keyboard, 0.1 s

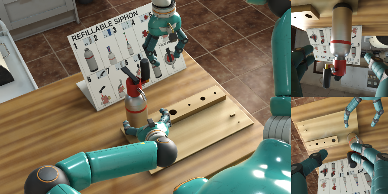R 16 705 861, 1 100 0, -95 1 -33, 46, tips 0 -32 145, 12 31 147, -12 31 147. L -55 893 793, -22 44 87, -97 1 -25, 100, tips 0 59 145, 12 -58 147, -12 -58 147. Base. Camera 1916, -4 71 71, 100 6 0

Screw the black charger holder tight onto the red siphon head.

esc
